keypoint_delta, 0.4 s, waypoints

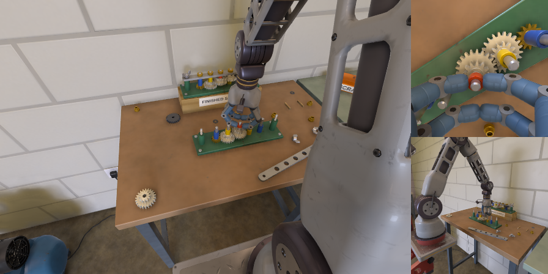R 114 445 470, 0 100 0, -96 0 27, 12, tips 18 -17 130, 18 11 131, -18 7 129, -18 -7 129. Base. Head -15 48. Camera 497, 0 74 68, 100 0 0

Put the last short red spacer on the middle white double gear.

R500512500504500499496500501t500498500i500502501m500502500r500498500 B500500500
